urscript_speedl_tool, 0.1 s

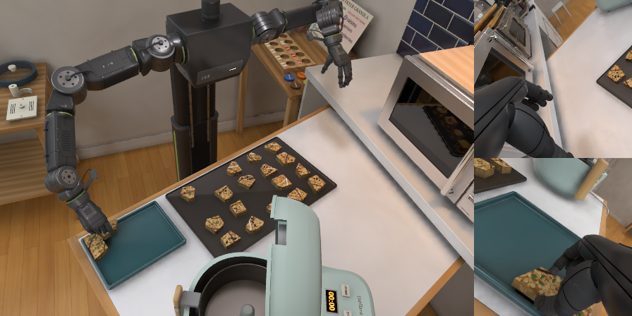R -348 950 628, 16 98 13, 67 -1 -74, 19, tips 13 18 105, 13 61 105, 5 38 54, -8 35 48, -18 34 44. L 374 694 1109, -1 100 -1, -53 0 85, 81, tips 13 10 103, 18 -89 104, 3 -90 105, -11 -90 102, -24 -88 86. Base. Camera 991, 3 71 71, 100 -5 0

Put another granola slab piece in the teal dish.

speedl(in_tool([-0.005, -0.002, 0.010, 0.00, 0.00, 0.00]), a=5) # right
rq_move(243) # right
set_thumb([0.000, 0.000, 0.000]) # right
set_index([0.000, 0.000, 0.000]) # right
set_middle([0.000, 0.000, 0.000]) # right
set_ring([0.000, 0.000, 0.000]) # right
set_little([0.000, 0.000, 0.000]) # right
speedl(in_tool([0.000, 0.000, 0.000, 0.00, 0.00, 0.00]), a=5) # left
rq_move(0) # left
set_thumb([0.000, 0.000, 0.000]) # left
set_index([0.000, 0.000, 0.000]) # left
set_middle([0.000, 0.000, 0.000]) # left
set_ring([0.000, 0.000, 0.000]) # left
set_little([0.000, 0.000, 0.000]) # left
set_base([0.000, 0.000, 0.00])
